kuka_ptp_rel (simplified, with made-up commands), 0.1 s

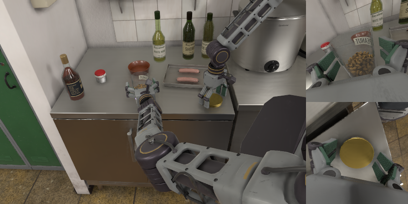R joints -58 128 21 115 92 -44 -117, 452 -338 13, -1 0 -100, 23 97 0, 105. L joints 57 -4 -91 41 98 17 150, 762 -218 51, 74 -66 -14, -66 -75 -1, 112. Torso joints 357. Camera 135 457 703, 49 -59 -64, -80 -60 -7

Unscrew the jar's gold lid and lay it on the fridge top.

R: PTP_REL {A1 1.45, A2 -0.65, A3 -0.25, A4 0.77, A5 0.34, A6 -0.96, A7 -0.32}
L: PTP_REL {A1 -0.96, A2 2.25, A3 1.39, A4 3.86, A5 3.73, A6 -0.05, A7 -5.60}
